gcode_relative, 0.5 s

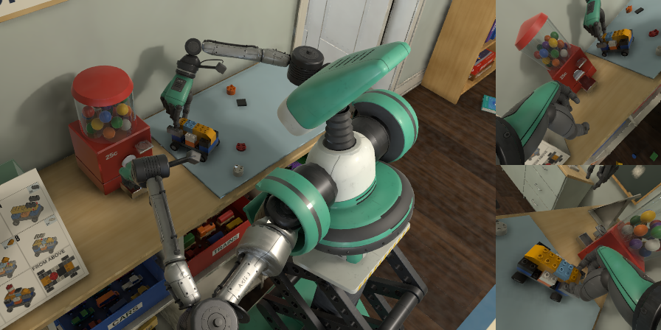R 593 34 98, 0 1 -100, -27 96 1, 14, tips 15 27 124, 15 68 125, 7 45 63, -10 42 56, -22 41 51. L 392 334 178, 0 -1 -100, -93 38 0, 29, tips 15 -17 124, 15 -77 125, 6 -44 74, -10 -41 66, -22 -39 60. Base. Camera -280 829 1140, 42 -55 -72, -75 -66 6

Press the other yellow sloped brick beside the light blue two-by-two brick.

T1 G91 G1 X-0.4 Y0.0 Z10.9 A0.0 B0.0 C0.0 S15.1
T1 M100 (thumb) -1.6 -19.2 5.7
T1 M100 (index) -2.8 19.4 5.2
T2 G91 G1 X0.0 Y0.0 Z0.0 A0.0 B0.0 C0.0 S29.2
